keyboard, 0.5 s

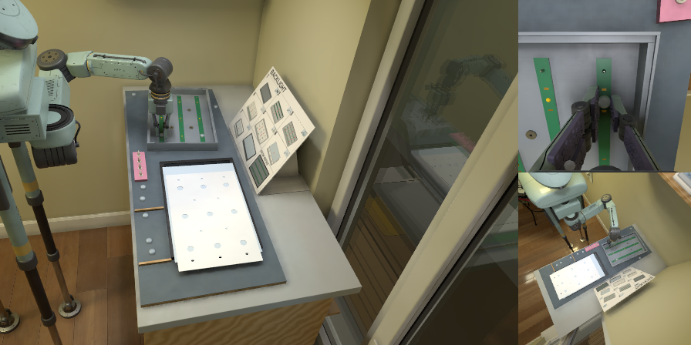R -248 871 1254, 0 100 0, -98 0 -18, 13. Base. Camera 913, 8 63 77, 99 -13 0

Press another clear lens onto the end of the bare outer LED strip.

> r1 s2 z12
